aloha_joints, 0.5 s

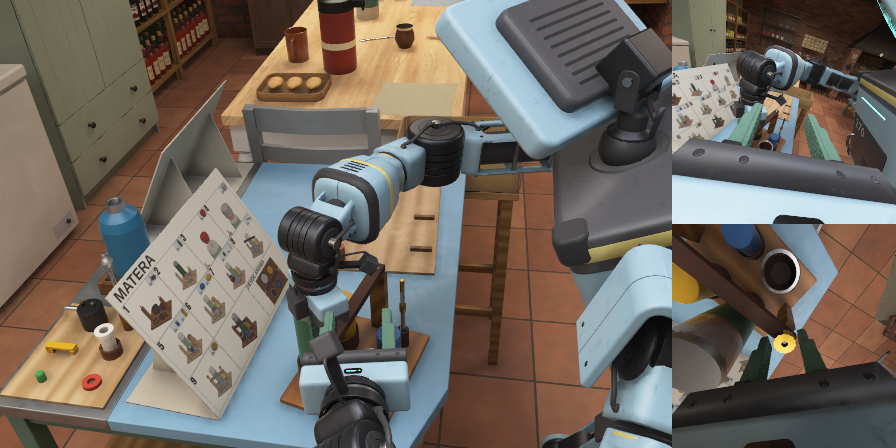R joints 118 -13 -91 56 -86 91 -155, 512 126 182, 0 0 -100, -69 72 0, 36. L joints 43 51 17 117 -49 75 -36, 407 281 384, 20 -98 -7, -98 -21 5, 57. Torso joints 430. Base. Camera 254 812 909, 25 -78 -57, -96 -25 -8
[0.745, 0.892, 0.303, 2.036, -0.862, 1.311, -0.627, 0.52, 2.054, -0.222, -1.581, 0.982, -1.506, 1.586, -2.704, 0.33, 0.430, 0.000, 0.000, 0.000]

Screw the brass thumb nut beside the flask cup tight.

[0.745, 0.892, 0.303, 2.036, -0.862, 1.312, -0.627, 0.52, 2.055, -0.227, -1.583, 0.974, -1.501, 1.589, -2.594, 0.00, 0.430, 0.000, 0.000, 0.000]
